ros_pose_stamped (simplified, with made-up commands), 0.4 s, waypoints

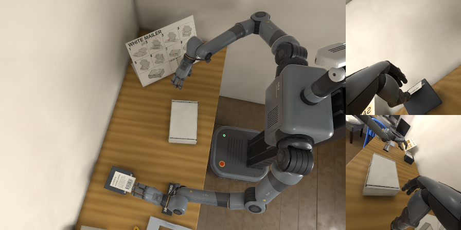R 523 -198 164, 0 0 -100, 50 87 0, 80, tips 17 -2 124, 28 95 125, 6 95 125, -17 95 121. L 668 398 105, 81 -14 -57, -57 9 -82, 23, tips 17 -28 123, 25 -67 125, 6 -68 124, -14 -68 121. Base. Camera 486 406 1309, 6 -33 -94, -99 -15 -1
right_pose: {position: {x: 0.5232, y: -0.1982, z: 0.1638}, orientation: {x: -0.260, y: -0.966, z: 0.000, w: 0.002}}
right_gripper: {position: 0.0798}
right_thumb: {thumb_x: 0.0166, thumb_y: -0.0016, thumb_z: 0.1237}
right_index: {index_x: 0.0280, index_y: 0.0948, index_z: 0.1249}
right_middle: {middle_x: 0.0056, middle_y: 0.0947, middle_z: 0.1246}
right_ring: {ring_x: -0.0169, ring_y: 0.0951, ring_z: 0.1210}
left_pose: {position: {x: 0.6683, y: 0.3976, z: 0.1049}, orientation: {x: -0.574, y: 0.676, z: -0.356, w: 0.295}}
left_gripper: {position: 0.0230}
left_thumb: {thumb_x: 0.0170, thumb_y: -0.0278, thumb_z: 0.1235}
left_index: {index_x: 0.0253, index_y: -0.0670, index_z: 0.1246}
left_middle: {middle_x: 0.0056, middle_y: -0.0676, middle_z: 0.1244}
left_ring: {ring_x: -0.0144, ring_y: -0.0675, ring_z: 0.1211}
base: {forward: 0.0000, left: 0.0000, turn_left: 0.000}

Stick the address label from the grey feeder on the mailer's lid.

right_pose: {position: {x: 0.5228, y: -0.1978, z: 0.1640}, orientation: {x: -0.260, y: -0.966, z: 0.000, w: 0.002}}
right_gripper: {position: 0.0800}
right_thumb: {thumb_x: 0.0168, thumb_y: -0.0018, thumb_z: 0.1237}
right_index: {index_x: 0.0279, index_y: 0.0943, index_z: 0.1243}
right_middle: {middle_x: 0.0056, middle_y: 0.0946, middle_z: 0.1247}
right_ring: {ring_x: -0.0172, ring_y: 0.0954, ring_z: 0.1210}
left_pose: {position: {x: 0.6724, y: 0.3981, z: 0.0990}, orientation: {x: -0.575, y: 0.676, z: -0.355, w: 0.295}}
left_gripper: {position: 0.0221}
left_thumb: {thumb_x: 0.0169, thumb_y: -0.0287, thumb_z: 0.1235}
left_index: {index_x: 0.0253, index_y: -0.0658, index_z: 0.1246}
left_ring: {ring_x: -0.0144, ring_y: -0.0665, ring_z: 0.1211}
